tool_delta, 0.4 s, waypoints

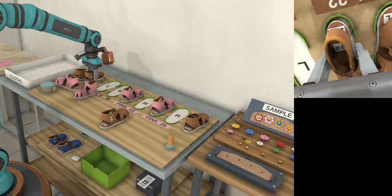R -264 632 1465, 0 100 0, -79 0 61, 43. Base. Camera 675, 3 45 89, 100 -7 0

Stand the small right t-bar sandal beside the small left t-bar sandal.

R499500512500500500496 B500500500
